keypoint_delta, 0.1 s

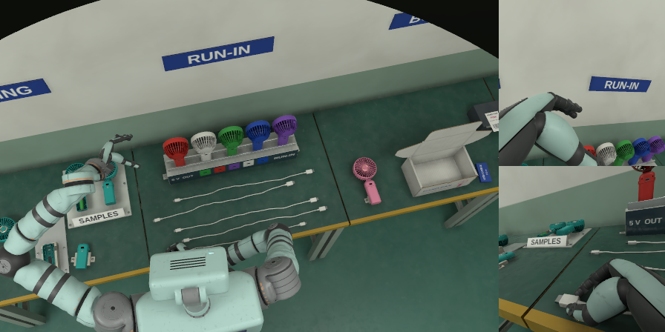R -275 1884 455, -79 58 -21, -25 1 97, 5, tips 13 26 104, 13 51 106, 5 37 57. L -309 1296 619, 76 59 27, 34 -1 -94, 81, tips 13 10 103, 18 -89 104, 3 -89 105. Base. Camera 1894, 2 91 41, 100 -2 0

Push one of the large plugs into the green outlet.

R500499501499501504501501495t501511497i502488496m500500498 L500500500500500500500500500
